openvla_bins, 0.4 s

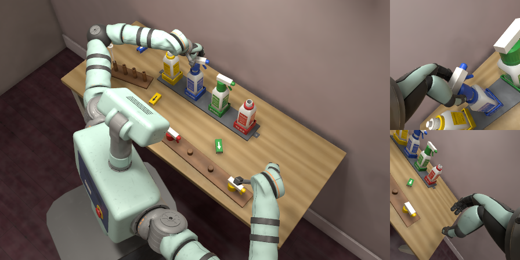R 218 157 1169, -1 52 85, 48 -74 46, 40, tips 12 13 105, 20 65 106, 6 66 105. L 4 -273 1536, 0 52 86, -64 66 -40, 29, tips 13 -17 104, 20 -58 105, 5 -59 105. Base. Camera 1385, 0 -52 -85

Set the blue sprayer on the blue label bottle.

128 128 128 128 128 128 128 128 128 128 128 128 128 128 128 128 128 132 134 128 133 136 44 128 128 128 128 128 128 128 128 128 128 128 128
